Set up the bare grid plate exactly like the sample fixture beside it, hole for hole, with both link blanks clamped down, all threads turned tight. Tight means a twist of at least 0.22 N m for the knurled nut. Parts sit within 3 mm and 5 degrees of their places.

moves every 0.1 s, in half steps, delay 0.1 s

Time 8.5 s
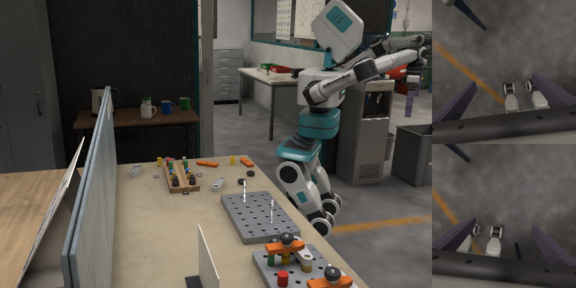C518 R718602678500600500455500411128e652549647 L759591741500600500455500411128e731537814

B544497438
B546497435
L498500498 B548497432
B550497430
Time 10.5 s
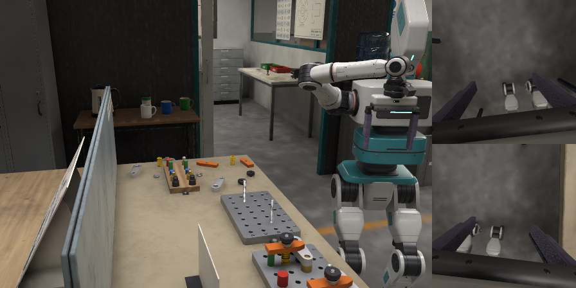C518 R638602554500600500401500510128e586550604 L711591539500600500401500510128e770537592

B558496418
B558495419
B557496421
B555496423
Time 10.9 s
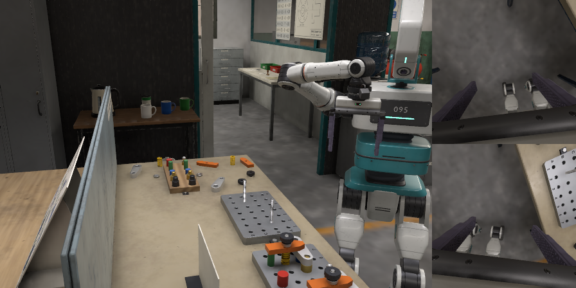C518 R606602545500600500406500535128e568550607 L672591512500600500406500535128e743537549

B553496425
B551496427
B550497430
B548498432
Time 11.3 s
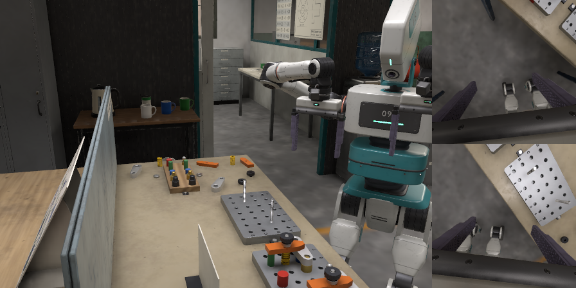C518 R576602545500600500417500556128e553550613 L633591497500600500417500555128e709537516

L502500500 B546498435
B544497438
B542497442
R500500500 B540498445
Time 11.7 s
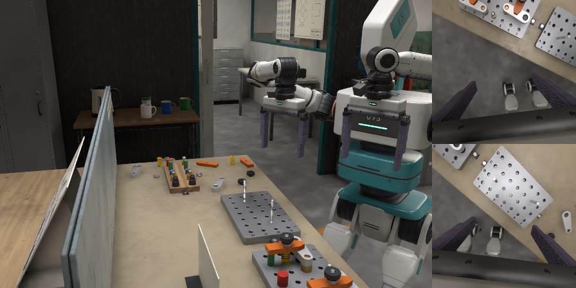C518 R550602549500600500429500571128e542550622 L597591492500600500429500571128e675537495

B537499448
B534499452
B531499456
B529499459
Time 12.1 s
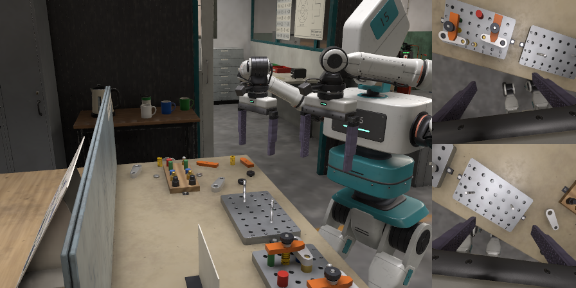C518 R531602557500600500441500581128e534550630 L569591492500600500441500581128e645537483

B526499463
L500500498 B523499468
B520499472
B517500476
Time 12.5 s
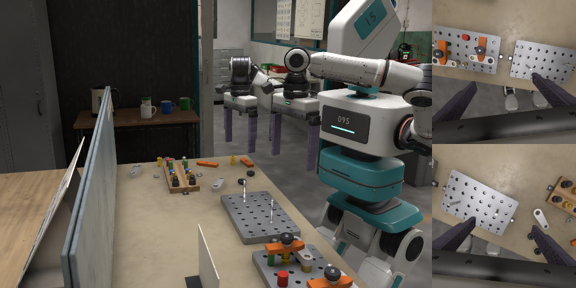C518 R519602564500600500451500587128e529550636 L549591495500600500450500587128e623537478

R500500498 L502500500 B514500480
B511500485
L502498498 B508500490
B505500494
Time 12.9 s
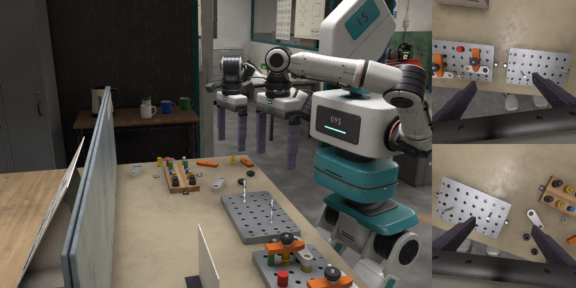C518 R513602567500600500456500590128e527549640 L539591498500600500455500589128e610537476

hold
hold
R489496516500508500460 L512500474500498500500
R473496538500516500460 L524500443500494500500
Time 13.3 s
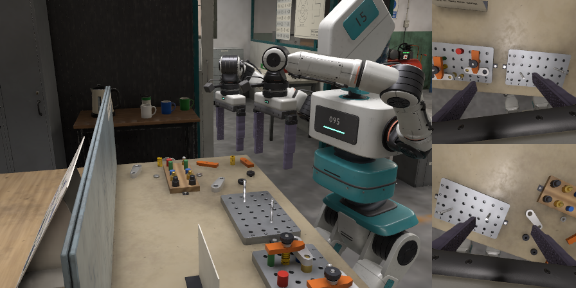C518 R512602568500600500457500590128e526550640 L538591497500600500456500590128e608537475

R455514564500526500460 L536500415500492500500
R441538586500536500500 L546500394500490500500e556512455
R433552598500540500500 L549500385500488500500e558514457
R431554600502542500500 L550500383500488500500e553518462
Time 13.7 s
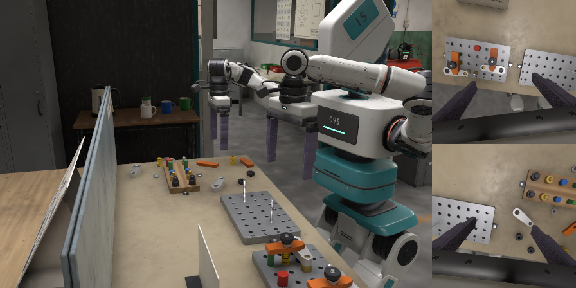C518 R501607584500600499478501598128e527554651 L547591477499600500450499586128e618540467

R429554600502542500500 L549500385500490498500e548520467
R429554600502542500500 L547500390498490498500e539518474
R431556600500542502460 L539502413498492500500e527514482
R431560598500542502460 L526500439498494500500
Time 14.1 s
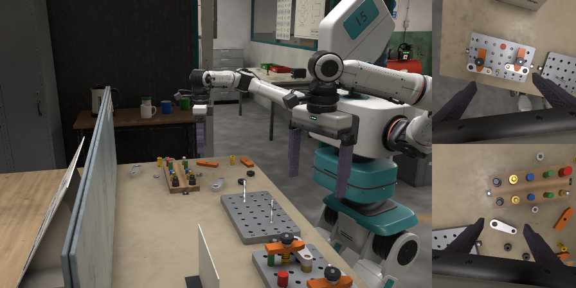C518 R485619606501600500511500599088e529561664 L557591452500600501443499582128e629544459

R439570589502538500460 L513500470
R447582574502530500460e505526519
R466578547502518502460 L500500500
R487560520500508502500
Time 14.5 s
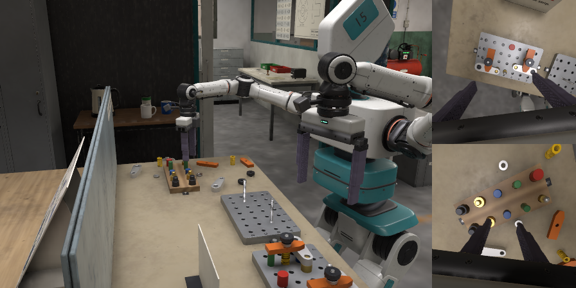C518 R472636624501600500536500593049e530569671 L560591447500600500441500581128e631546458

R497534504
R498510500
hold
hold
hold
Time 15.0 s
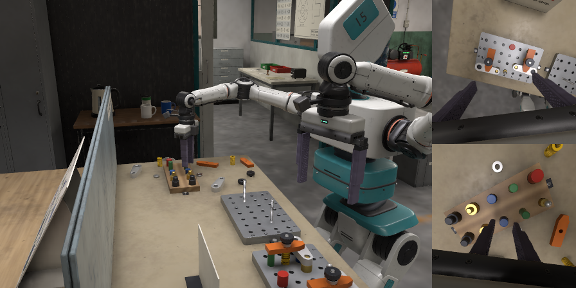C518 R471642625500600500538500593041e530572672 L560591447500600500441500581128e631545458

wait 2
R500520500
R500538500
R500542502
R500532500500502500460
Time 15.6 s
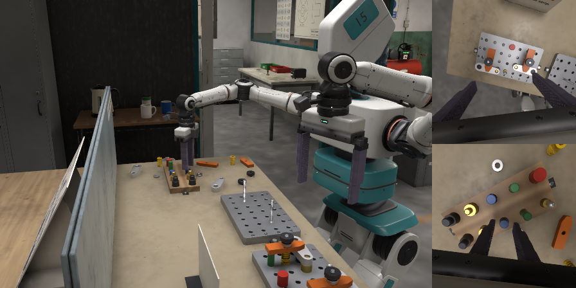C518 R471646625500600500538500593041e530573672 L560591447500600500441500581128e631545458

R500516500
R500504500
hold
hold
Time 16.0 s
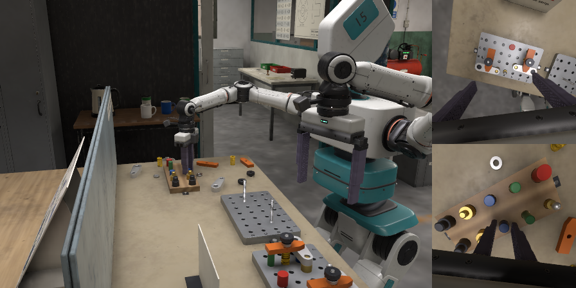C518 R471650625500600500539500592022e530575672 L560591447500600500441500581128e631545458

hold
R500496500
R500474500
R503448496
R515436482
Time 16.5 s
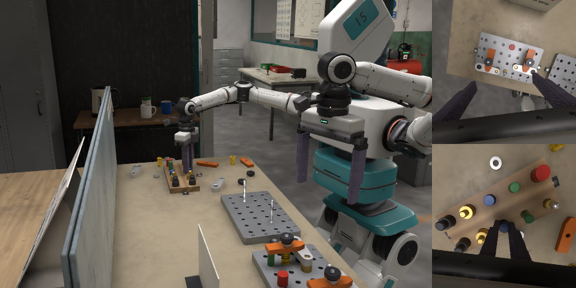C518 R471648625500600500539500592021e530574672 L560591447500600500441500581128e631545458

R531440462
R550452433e498472488
R568464410e493472479
R577470403e489474470
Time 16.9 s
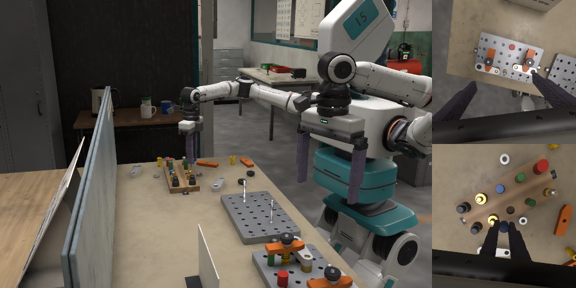C518 R478636617500600499539501592021e530569671 L560591447500600500441500581128e631545458

R579474402
R579474402
R579476402
R577476399e484468437
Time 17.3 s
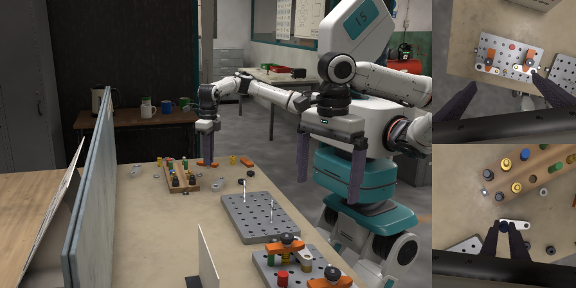C518 R495629595500600500539500592021e527564663 L560591447500600500441500581128e631545458

R577476399e487464429
R577474401e490466423
R577474401
R577474401
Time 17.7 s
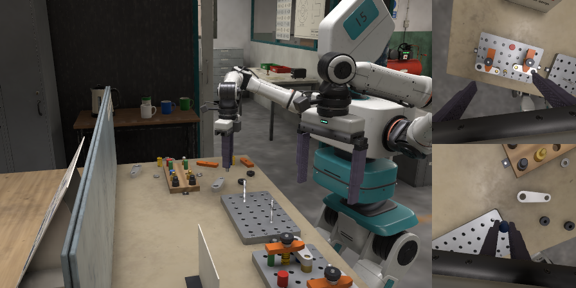C518 R512624574500600500539500592021e525556647 L560591447500600500441500581128e631545458

R577474399
R577474399e514470403
R577476401e523470400
R577480401
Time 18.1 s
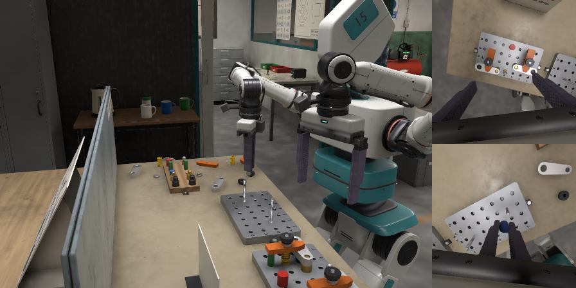C518 R530618551500600500539500592021e526550626 L560591447500600500441500581128e631545458

R577492403
R569522414
R556556428
R537590449
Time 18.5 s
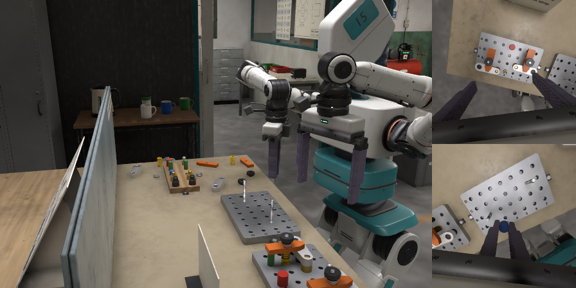C518 R547618531500600501539499592021e532548604 L560591447500600500441500581128e631545458

R521606471e500538462
R508592489498498500500e495534479
R500566498 L500500500
R498534500
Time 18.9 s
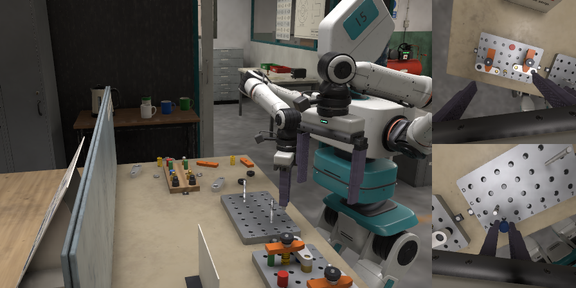C518 R553638523500600500538500592021e533556594 L560591447500600500441500581128e631545458

R500510502
R500500502
hold
hold
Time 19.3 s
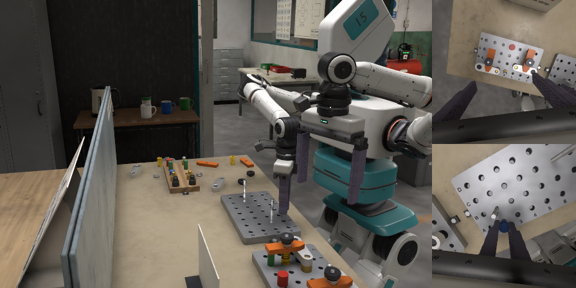C518 R553642523500600500538500593021e532558594 L560591447500600500441500581128e631546458

hold
hold
R498500500
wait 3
R502506500
R504516501
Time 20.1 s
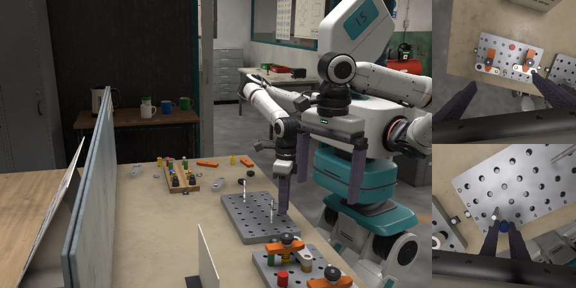C518 R552642523500600500538500593021e532558594 L560591447500600500441500581128e631546458

R502522500
R500524500
R500524500
R500522500
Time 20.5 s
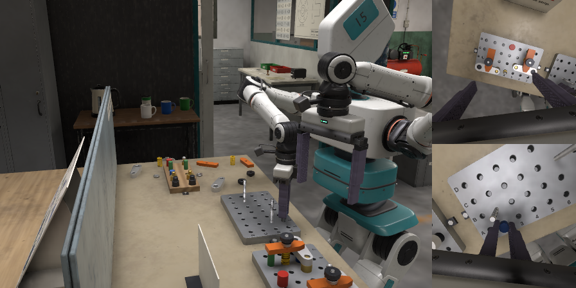C518 R553647523500600500538500593021e532560593 L560591447500600500441500581128e631546458

R500512500
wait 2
R500500500500500500510
R500500500500500500509
hold
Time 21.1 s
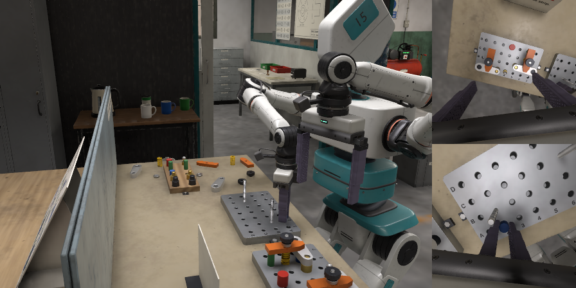C518 R553650523500600500538500593021e532562593 L560591447500600500441500581128e631546458

hold
hold
hold
R500484500
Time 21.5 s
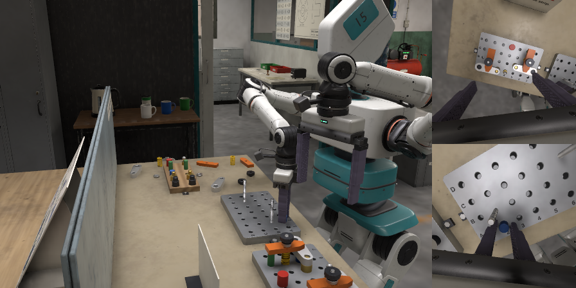C518 R553650523500600500538500593030e532562593 L560591447500600500441500581128e631546458

R500456500
R498424502
R495400503 L500500500
R481402519502500500510
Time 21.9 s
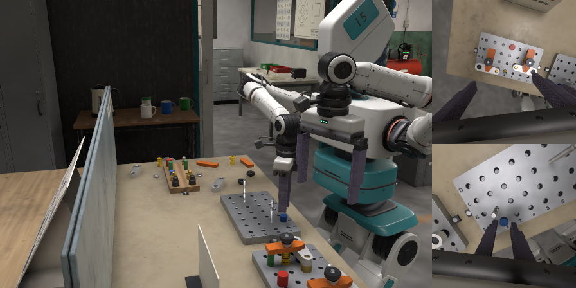C518 R552637523500600499538501592030e532557594 L560591447500600500441500581128e631546458

R456426545e491464555
R434456568e477478579
R419486586500500500500e466498594
R410504593e467510600
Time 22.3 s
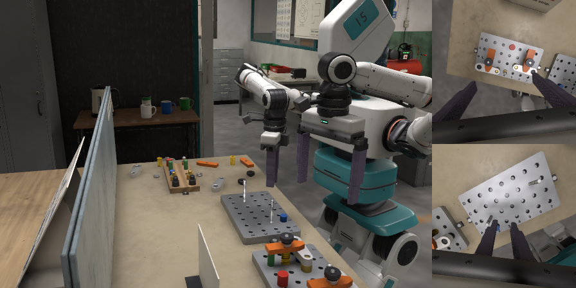C518 R541623535500600499538501593039e530550606 L560591447500600500441500581128e631546458

R407512594e474516597
R409514595e481520592
R409516595e487522589
R409514595e494524584
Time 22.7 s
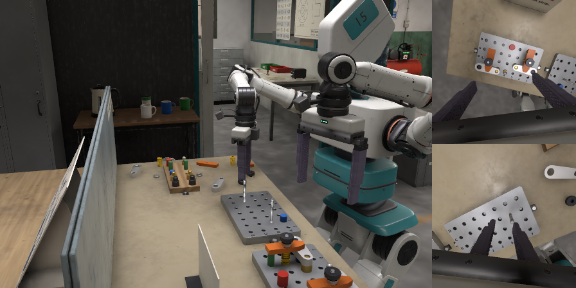C518 R521626555500600499538501593040e524553628 L560591447500600500441500581128e631545458

R407514594e499524577
R408514592e503524569
R410514593e504524561
R409514595e507520554
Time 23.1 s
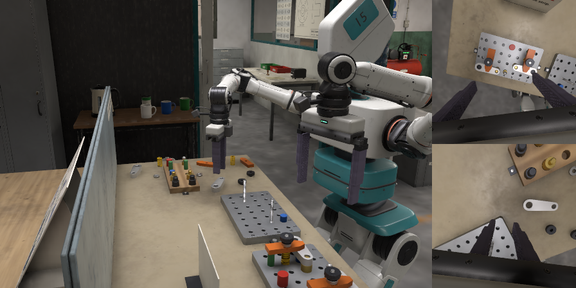C518 R500629576500600499538501593040e523559646 L560591447500600500441500581128e631546458

R407514594
R408512592
R409514595
R409514595
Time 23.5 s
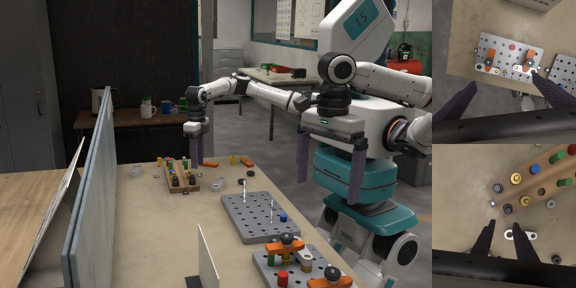C518 R480632597500600499538500593040e525564657 L560591447500600500441500581128e631546458

R408514592
R415516585
R425520575
R447526552e491508482
